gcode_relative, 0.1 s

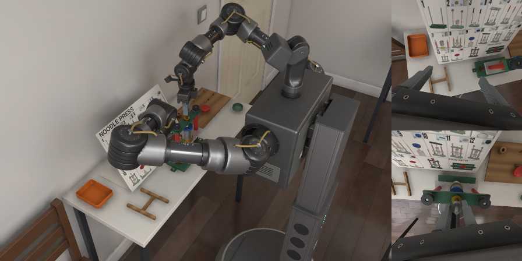R 489 -24 266, 1 0 -100, 30 -95 0, 25. L 485 234 252, 45 -19 -87, -39 -92 0, 110. Base. Camera -260 1092 1322, 40 -64 -66, -85 -53 -1

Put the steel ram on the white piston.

T1 G91 G1 X0.2 Y0.2 Z-5.4 A0.0 B0.0 C0.0 S12.6
